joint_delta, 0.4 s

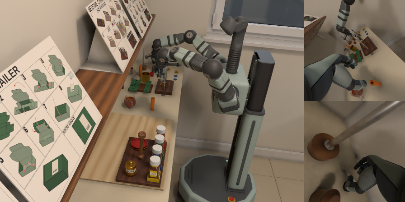R joints 127 31 17 68 67 -11 -1, 533 -516 22, -19 -7 -98, 37 -93 0, 12, tips 14 22 91, 14 57 91, 5 37 62, -8 34 55. L joints 157 32 45 104 21 -47 -64, 441 78 211, 1 0 -100, -30 95 -1, 46, tips 13 -10 104, 20 -69 106, 5 -69 105, -9 -34 55. Torso joints 533. Base. Camera 330 1644 977, 8 -86 -51, -99 -13 6

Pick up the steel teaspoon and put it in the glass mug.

R499523498540461540493501t500500500i500499500m500500500r500500500 L500500500500500500500501t500500500i500500500m500500500r500500500 B500500500
